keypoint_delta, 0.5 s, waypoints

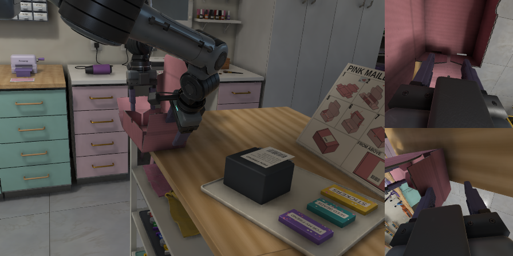R -28 325 897, -26 78 57, 33 63 -70, 62. L -148 342 1159, 7 99 -13, -94 3 -35, 57. Base. Camera 1276, 2 33 94, 100 -6 0

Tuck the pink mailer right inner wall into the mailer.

R477497550499499499499499500 L500507501494499497502501501 B500500500
